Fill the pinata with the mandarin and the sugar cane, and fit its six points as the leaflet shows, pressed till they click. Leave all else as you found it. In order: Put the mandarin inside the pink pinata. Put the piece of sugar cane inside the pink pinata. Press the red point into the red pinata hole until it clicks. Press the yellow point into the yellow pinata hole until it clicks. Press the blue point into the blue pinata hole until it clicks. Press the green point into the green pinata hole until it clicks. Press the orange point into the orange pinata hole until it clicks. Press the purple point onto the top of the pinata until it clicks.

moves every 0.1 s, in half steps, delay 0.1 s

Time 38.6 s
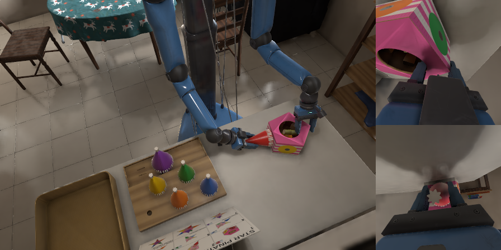C558 R557765385583554510488500599046e472693438 L612754389506591460599498511054e569694481

hold
hold
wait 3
R498500499
R496500499501500498500
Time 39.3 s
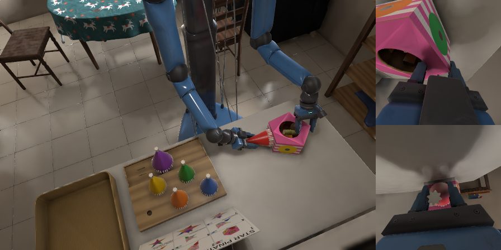C558 R557765385583554510488500599046e472693438 L612754388506591460599499511054e569694481

hold
R494500500
hold
R496498499500500500497
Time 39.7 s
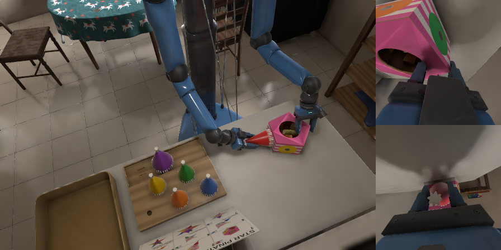C558 R557765385584554510488500599045e472693438 L612754388505591460599499511054e569694481

R498498499500500500497
hold
R500498500500500500497
hold
R500498500500500500497
hold
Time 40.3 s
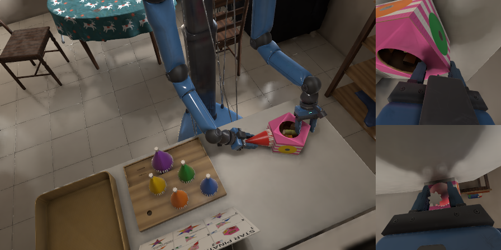C558 R557765385583554511488500599043e471693438 L612754388505591460599499511054e569694481

hold
R498498499500500500522 L499498502501500498516
hold
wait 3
R499498502
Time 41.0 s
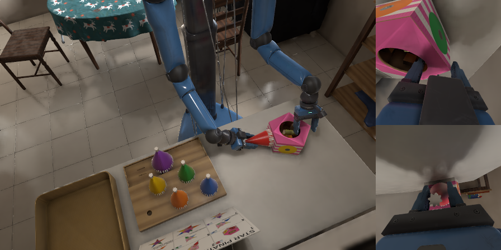C558 R557765385583554511488499599043e472693438 L612754389506592460599498511070e569694481

hold
hold
hold
hold
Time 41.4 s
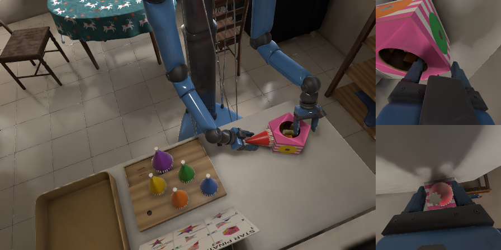C558 R557765385583554511488500599065e471693438 L612754389506592460599498511070e569694481

R494486500497498501500 L500484500
R484462499496496505500 L500456500
R471436499492494510500 L497442503503508497500
R459416497484488518500 L492446510509524491500
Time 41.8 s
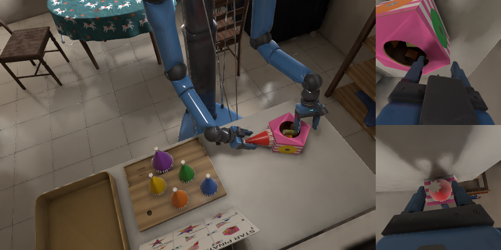C558 R554759384582557511486501599065e470694440 L612748389506592460599498510070e568694481

R444406490479484525500 L489464515513538485500
R430406481476482528500 L488486517516546482500
R418414473475480532500 L487498519519548481500
R410424466474478534500 L487500519520550479500
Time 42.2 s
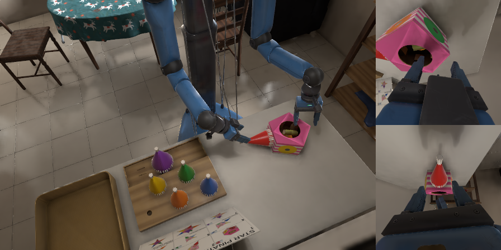C558 R540739381568572509473514595065e465694448 L609741392507595469597487480070e569694481

R399434460473478535500 L489502520520552479500
R392442456473478537500 L489502520521552480500
R387452452473478537500 L489500520520550479500
R382460448472478539500 L489500520520550479500
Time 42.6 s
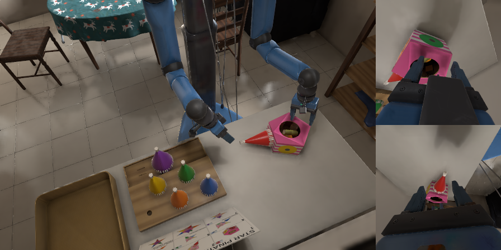C558 R518725372546589501453524585065e466694445 L607742396512597480578479442070e568694481

R379468445472478539500 L489502520520550479500
R378478443472476539500 L488500517520550479500
R378486441472476541500 L490498518520550479500
R377490438473478542500 L489498520520550479500
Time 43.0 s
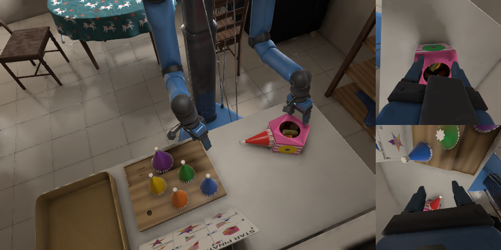C558 R492719360521597486433524571065e466694441 L604742400521597488547479414070e567694482

R377496438474480540500 L489500520520550479500
R378502436475480538500 L490500518520552479500
R380508437477482539500 L491500516519550481500
R382512438479484537500 L491498514516544482500
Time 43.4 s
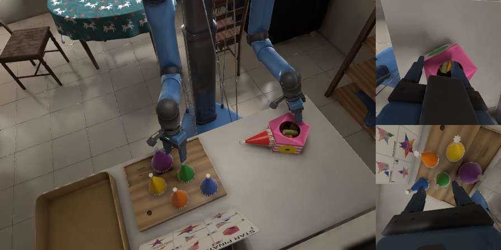C558 R466719346497595469418515556065e465694439 L602742404533594492507489401070e566694486

R395516442481484532500 L492498510513534485500
R411520451485486527500 L495500509512526489500
R430522462489490522500 L496500505506516494500
R454520474491494514500 L499500502
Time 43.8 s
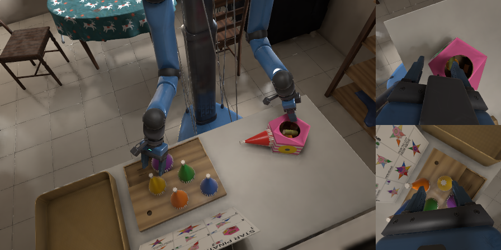C558 R444722335481588456411503546065e464694437 L601741406540591492482500402070e565694489

R475514485493496508500
R492506493
R499502497
hold
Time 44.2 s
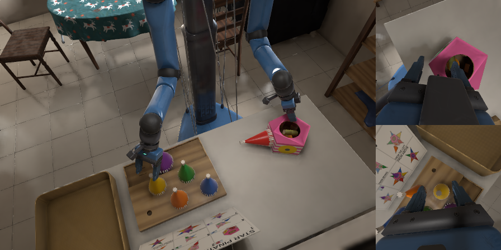C558 R440725332478585453410500543065e463694437 L601742407541591492481500402070e565694490

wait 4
R500500500
hold
hold
R502526501 L500520500
R504554501 L500540500502502501500
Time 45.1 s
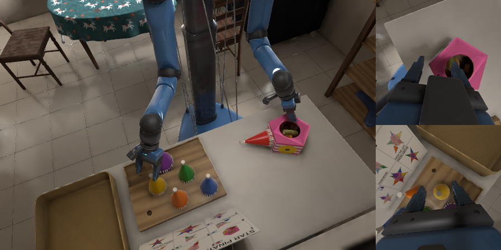C558 R440725332478585452410500543065e463694437 L601742406540591492481500402070e565694490

R506572502 L500546500
R504576501 L501540498
R502568501 L501532498
R502554501 L500524500
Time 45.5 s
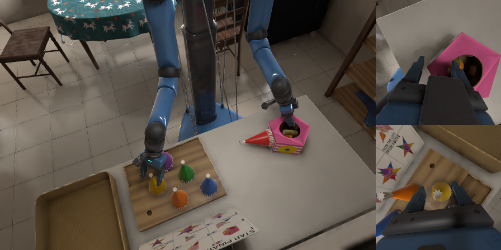C558 R440741332477585453410500543065e463694439 L601752406540591493480501402070e565694490

R501542503 L499514502
R499530502
R500514500
R500504500
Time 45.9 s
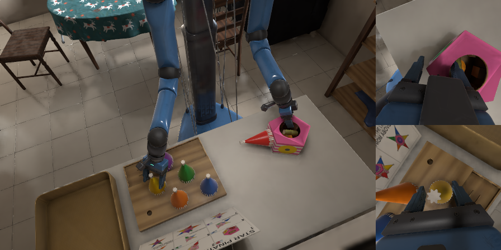C558 R440750332477585453410500543065e463694439 L601754406540591492480501402070e565694490

R500500500502500501500
hold
hold
hold
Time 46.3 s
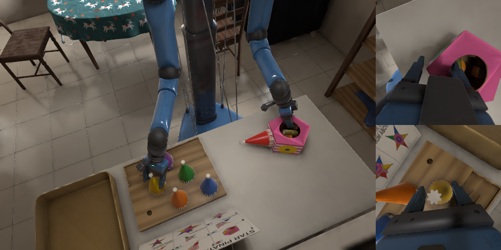C558 R440750332477585453410500543065e463694439 L601754406540591492480501402070e565694490

hold
R500498500500500500497 L500500500499500502460
L500500500499500502460
L500500500500500500460
R500500500498500499497 L500500500501500498460
L500500500500500500490
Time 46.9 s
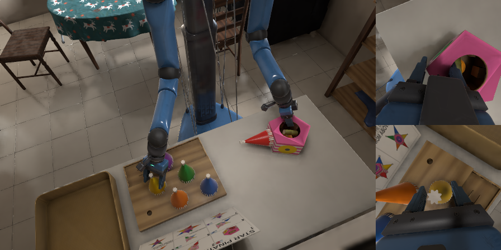C558 R440750332477585453410500543062e463694439 L601754406539592492480500402054e565694490

R499500502500500500497 L500500500500500500490
L500500500500500500490
R502500501500500500497
hold
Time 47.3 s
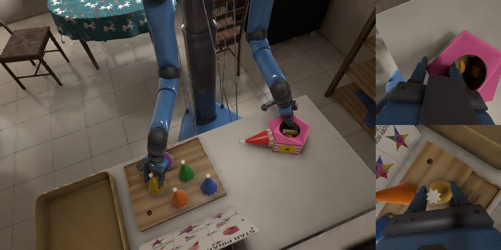C558 R440750332477585453410500543053e463694439 L601754406540592492480500402054e565694490

R500500500500500500497
hold
R500498500500500500497
hold
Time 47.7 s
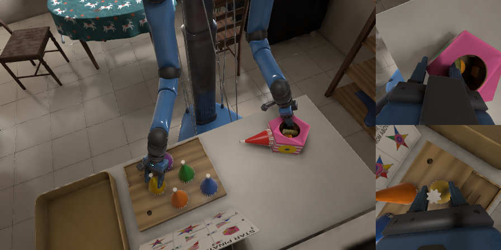C558 R440750332477585453410500543050e463694439 L601754406540592492480500402054e565694490

R500500500500500500497
hold
R500498500500500500497
R500484500 L505498497500508500500
R500456500 L513498494500522500500
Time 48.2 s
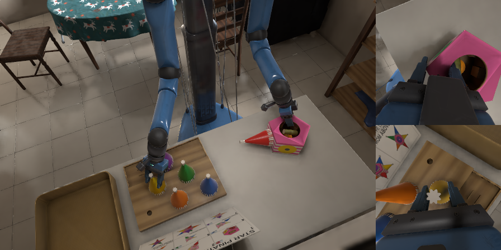C558 R440750332477585453410500543047e463694439 L601754406540592492480500402054e565694490

R504426501504502495500 L518498491500532500500
R514404503507508485500 L516498489500536500500
R528392503510512476500 L516498489500538500500
R547390503514512471497 L515498486500538500500
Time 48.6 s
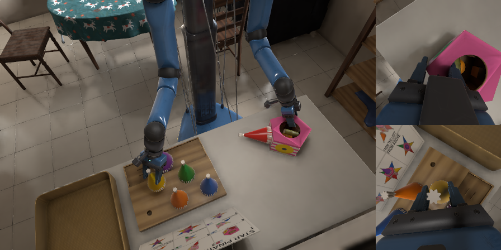C558 R442735332480587455411503546047e463694437 L604754404537592484460500409054e565694491

R570398506515512467500 L516498484500538500500
R593414512514514465500 L515498482501538498500
R609438519516516465500 L513498481501536498500
R621464530516516463500 L512498483500538500500
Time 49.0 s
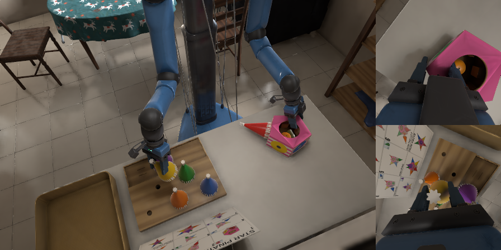C558 R456713334498594465419519555047e463692427 L607754401531592474435500424054e564694492

R622490538517514461500 L510498482500538500500
R616510545520514460500 L509498480501538498500
R608528550521514461500 L507498479499538497500
R601542552523514461500 L505498478498538499500
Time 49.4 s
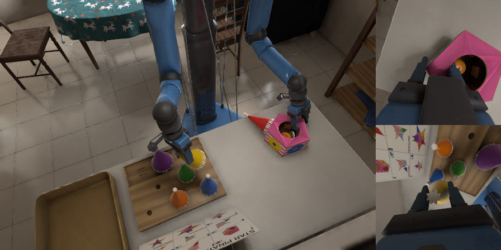C558 R482710342521595476433532567047e466692427 L610754396522592467416500446054e565694489

R594550554525514462500 L503498478500538500500
R589556557527514465500 L503498478500536500500
R582560557526514466500 L503498480500534500500
R578564557528514467500 L500498481500530500500
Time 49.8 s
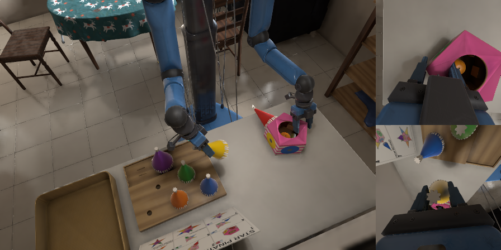C558 R503720354544589490450534579047e467693435 L611754392511592462404500472054e567694484

R573568558530514468500 L498498487500522500500
R571570559529514470500
R573576560531516470500
R575580561533516471500
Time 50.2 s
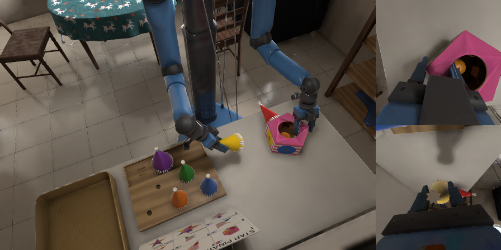C558 R519735366563578502465526590046e466694443 L611754389505592460401500488054e569694481

R575582559530516472500
R577580555527516475500
R573574545524516478500
R565562532519514481500
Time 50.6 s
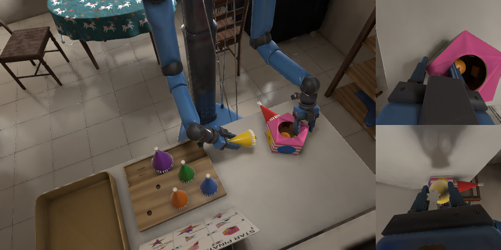C558 R536752379578562510480509597046e466694446 L611754389505592460401500488054e568694481

R554546522513510487500
R540530513509506492500
R523518508
hold
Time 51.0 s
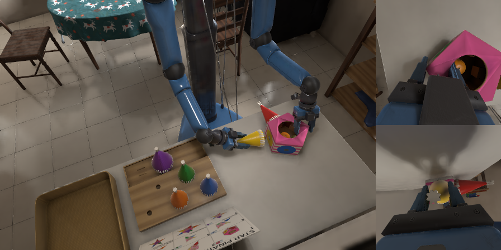C558 R548762384585552511487500599047e468694442 L611754389505592460401500488054e568694481

R502502501
hold
hold
R500500500
R503502497500498500500
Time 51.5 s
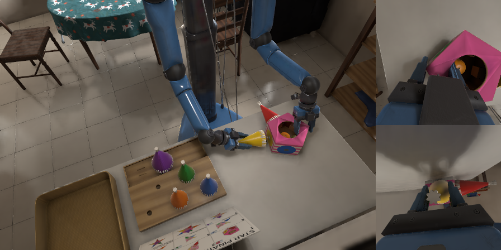C558 R549763384585552511488500599047e469694441 L611754389505592460401500488054e568694481

R508502496
R511500499
R512500502
R512500502
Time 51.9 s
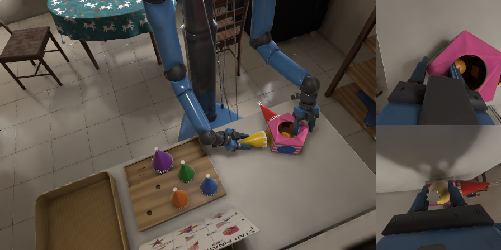C558 R551764384585552511487500599047e470694439 L611754389505592460401500488054e568694481

R510498501
R510498501
R512500502
R511500504
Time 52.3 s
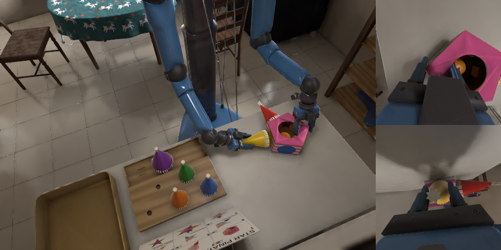C558 R553764384585552511487500599047e470694439 L611754389505592460401500488054e568694481

R509498503
R509498503
R512500502
R512500502
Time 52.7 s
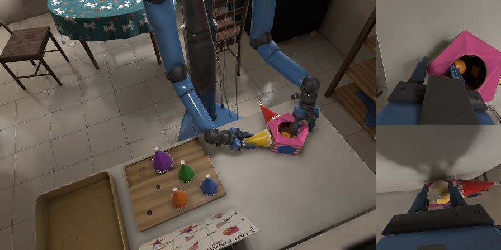C558 R556764384585552511487500599047e471693438 L611754389505592460401500488054e568694481

R512498502
R514498503
R518500502
R520500503 L494502500499500502500
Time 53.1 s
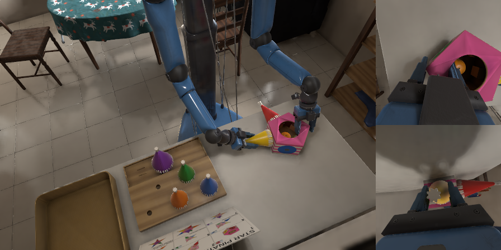C558 R557764385584552511487500599047e471693438 L612754389506592461401502488054e569694481

R498498499 L498502499500500500500
hold
hold
hold
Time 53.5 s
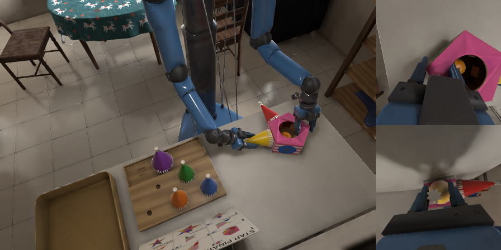C558 R557764385585552511487500599047e472693437 L612754389506592460401501488054e569694481

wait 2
R498500499
R496500501
hold
R494500500
hold
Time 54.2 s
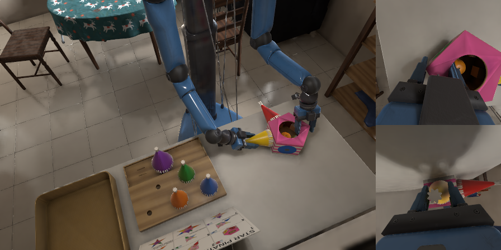C558 R557764385585552511487500599047e472693437 L612754389506592460401501488054e569694481

hold
hold
R496500499500500500520 L502498501501500498516
hold
R498500499
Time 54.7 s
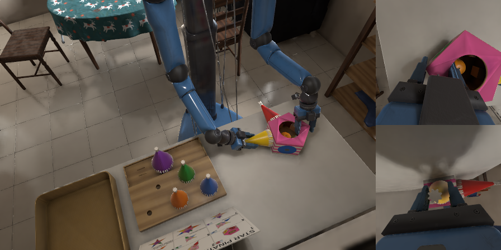C558 R557764385585552511487500599046e471693437 L611754389506592461401501488054e569694481

hold
L497500501500500500500
hold
R498494499 L500496500
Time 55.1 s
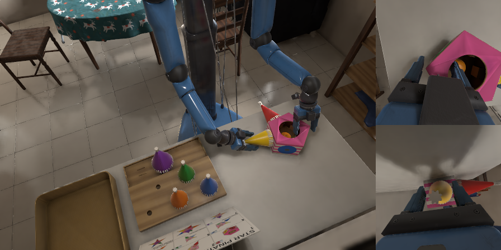C558 R556764384585552511487500599066e471693437 L612754389506592461401502488070e569694481

R487474500497498503500 L500472500
R476452496492492506500 L499446502500498500500
R467434491483484513500 L495442509500484500500
R461424483473478523500 L491452516500468500500
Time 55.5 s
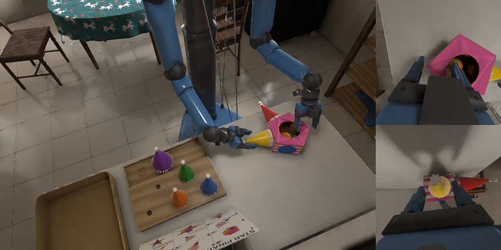C558 R553757384582555512482504598066e469694441 L612746389507592461401502486070e568694482

R458424475468472527500 L487472521500454500500
R456426468467470529500 L485492525498446499500
R458432463467470529500 L485502527498444499500
R456436460467470529500 L485502527499444502500
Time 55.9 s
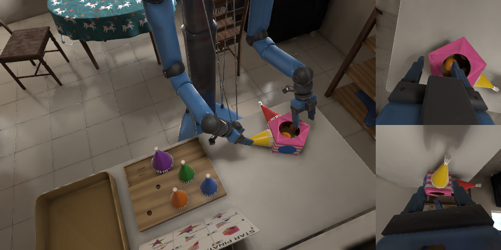C558 R543740378567574512461521589066e468694443 L608741394521591465412502452070e565694487

R455440458467470529500 L483500526499444502500
R456442456467468529500 L482500528498444499500
R455446451467468529500 L482500530498444499500
R454448449467470529500 L482500530499444502500
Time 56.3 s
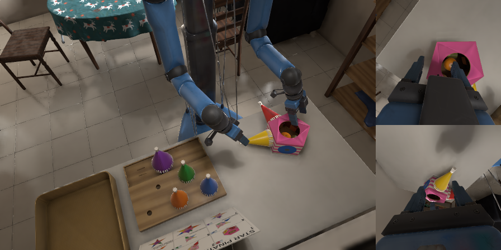C558 R534727368547588504437531571066e471693437 L605741400534591476440501420070e564694491

R451452446467470531500 L483500526499448502500
R450456441465470530500 L486502523500454500500
R449462439465470529500 L490502518500466500500
R446468436467470529500 L492500512500478500500
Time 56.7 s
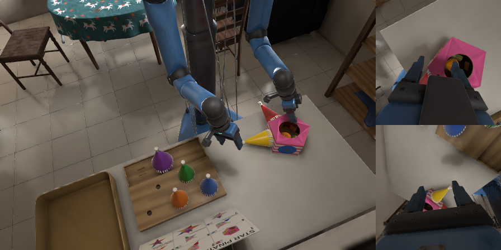C558 R523717356528595488417530546066e474692430 L601742405540591489473500404070e565694491

R440478432467470531500 L496500507500488500500
R439490429465470530500
R437506429465470529500
R439522431468472527500
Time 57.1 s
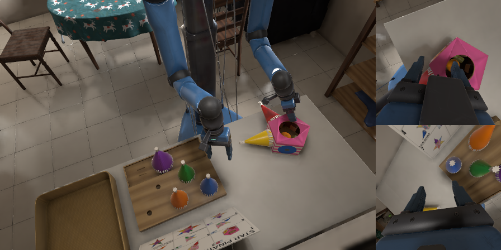C558 R510713341512594468404519519066e474691427 L601742407541591492481500402070e565694490

R447538443470474526500
R461546458474478521500
R475542473480484515500
R487534487486490510500
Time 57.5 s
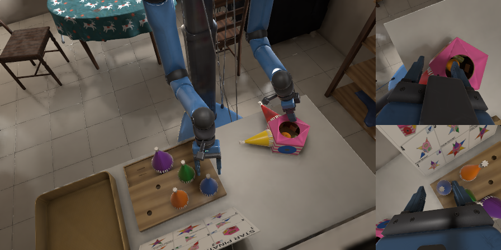C558 R500722330504587451400504499066e472692430 L600742407541591492481500402070e565694490

R495518496
R500506500
hold
hold
R502526501 L498520499
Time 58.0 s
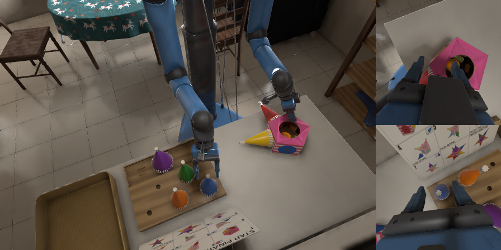C558 R499725328502585447400500496066e471693433 L601742407541591492481500402070e565694490

R504554499499500502500 L499540497499502502500
R504572499 L499544497
R504576501 L500540500
R501568503 L500532500
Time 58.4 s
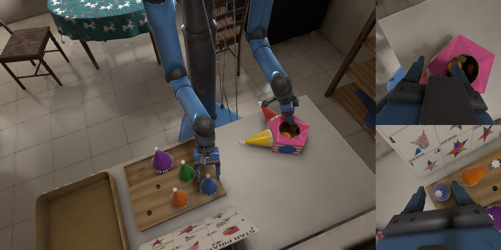C558 R499735328502585447400499496066e470693434 L600749406540591492480500402070e565694490

R499554502 L500524500
R500540500 L500512500
R500530500
R500516500
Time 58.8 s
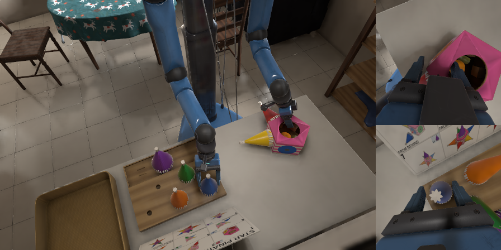C558 R500749328502585447400500496066e470693434 L600754406540591491480500402070e565694490

L499500502
hold
hold
hold
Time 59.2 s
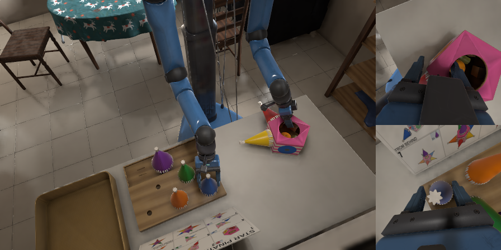C558 R499750328502585447400500496066e470693434 L600754406540591491480500402070e565694490

hold
L501500498
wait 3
R500498500500500500497 L500500500500500500460
L500500500500500500460
L500498500500500500460
hold
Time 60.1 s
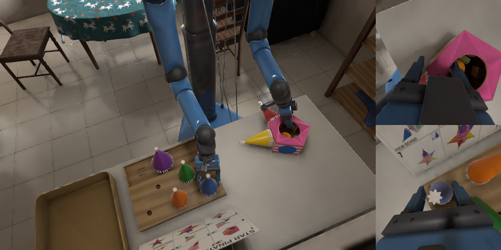C558 R499750328502585447400500496066e470693434 L600754406540591491480500402070e565694490

R500500500500500500497 L500500500500500500460
L500500500500500500460
R500500500500500500497 L500500500500500500490
L500500500500500500490
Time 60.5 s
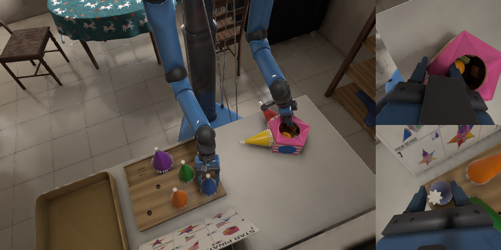C558 R500750328502585447400500496060e470693434 L600754406540591491480500402054e565694490

R500500500500500500497 L500500500500500500490
hold
R500500500500500500497
hold
